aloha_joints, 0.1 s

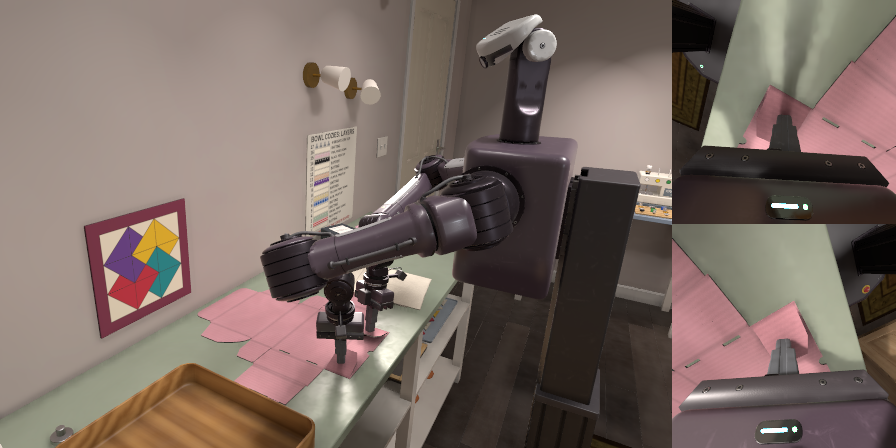R joints 77 33 -110 106 -60 -17 94, 396 -78 848, 0 12 -99, -91 42 5, 0. L joints 70 37 -101 107 -64 -20 90, 396 90 848, 0 -12 -99, 90 42 -5, 0. Torso joints 811. Base. Camera -38 935 1517, 46 -83 -32, -87 -49 4
[1.224, 0.643, -1.771, 1.860, -1.124, -0.352, 1.576, 0.00, 1.337, 0.573, -1.912, 1.855, -1.048, -0.298, 1.649, 0.00, 0.811, 0.000, 0.000, 0.000]

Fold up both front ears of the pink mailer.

[1.275, 0.716, -1.731, 1.950, -1.194, -0.313, 1.608, 0.00, 1.395, 0.652, -1.876, 1.951, -1.113, -0.265, 1.675, 0.01, 0.811, 0.000, 0.000, 0.000]
